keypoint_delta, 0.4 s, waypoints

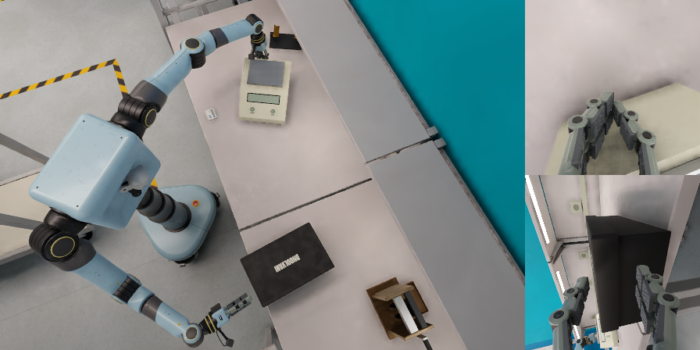R -65 1201 -114, 84 22 50, -19 98 -11, 57. L -1 1227 1013, 19 98 -4, 90 -19 -40, 0. Camera 2103, -1 95 31, 100 1 0

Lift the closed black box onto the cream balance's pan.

R500500500 L494513500510495486508497477
